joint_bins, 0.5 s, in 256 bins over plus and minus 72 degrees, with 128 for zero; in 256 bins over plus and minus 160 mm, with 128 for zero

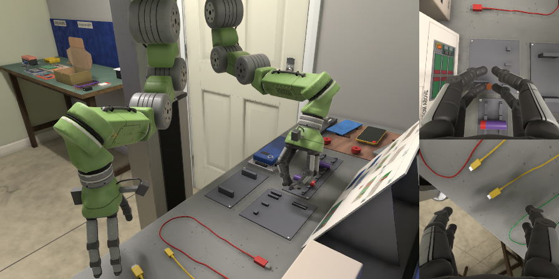R joints 71 -21 79 54 60 -146 43, 220 -570 82, 3 2 -100, 58 -82 0, 126, tips 18 -74 147, 18 74 147, -18 74 147, -18 -74 147. L joints -33 8 67 22 58 -104 56, 483 -191 79, -8 -45 -89, -98 18 -1, 6, tips 19 11 147, 18 -11 147, -18 -13 147, -18 13 147. Torso joints 728. Base. Camera 638 -876 537, -46 77 -44, 87 50 -3

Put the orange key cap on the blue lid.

128 128 128 127 128 127 129 255 128 128 128 128 128 128 128 128 128 128 128 128 137 71 164 156 137 113 130 15 128 128 128 128 128 128 128 129 128 128 126 128 126 128 128 128
